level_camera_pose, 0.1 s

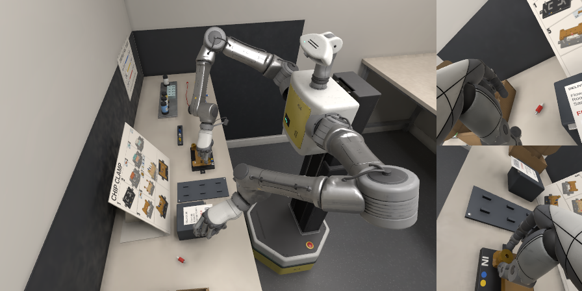R -71 838 823, 0 100 0, -25 0 -97, 11, tips 16 32 133, 17 71 134, 7 48 68, -11 46 60. L -51 748 396, -30 94 -16, 83 34 45, 34, tips 14 -16 125, 16 -86 127, 7 -47 80, -11 -43 71. Base. Camera 891, -2 67 74, 100 2 0
R482710456500600500475500403011t500500500i500500500m500500500r500500500 L487687349470594484583534545034t500500500i500500500m500500500r500500500 B500500500

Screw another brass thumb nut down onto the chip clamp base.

R482710456500600500478500402011t500500499r500499501 Lt500501500
